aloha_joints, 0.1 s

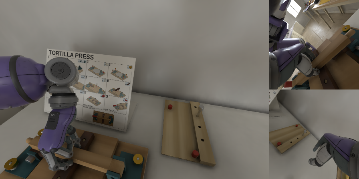R joints 104 87 -61 128 82 -69 28, 440 -299 183, 0 0 -100, 97 26 0, 17, tips 15 24 125, 15 69 126, 6 43 74, -10 40 66. L joints 110 70 -84 122 124 -102 -131, 298 234 99, 0 -26 -96, 100 -3 1, 28, tips 16 -25 124, 24 -68 125, 6 -67 125, -10 -43 55. Torso joints 408. Base. Camera 179 22 443, 78 20 -59, 25 -97 0
[1.921, 1.227, -1.473, 2.138, 2.167, -1.788, -2.281, 0.29, 0.016, -0.025, 0.124, 0.024, -0.068, 0.125, 0.006, -0.067, 0.125, -0.010, -0.043, 0.055, 1.820, 1.524, -1.072, 2.229, 1.433, -1.202, 0.483, 0.18, 0.015, 0.024, 0.125, 0.015, 0.069, 0.126, 0.006, 0.043, 0.074, -0.010, 0.040, 0.066, 0.408, 0.000, 0.000, 0.000]

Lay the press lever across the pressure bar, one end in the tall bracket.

[1.921, 1.228, -1.473, 2.138, 2.167, -1.788, -2.280, 0.36, 0.016, -0.021, 0.124, 0.024, -0.073, 0.125, 0.006, -0.072, 0.125, -0.010, -0.042, 0.059, 1.819, 1.524, -1.072, 2.229, 1.433, -1.202, 0.483, 0.18, 0.015, 0.024, 0.125, 0.015, 0.070, 0.126, 0.007, 0.044, 0.073, -0.010, 0.040, 0.066, 0.408, 0.000, 0.000, 0.000]
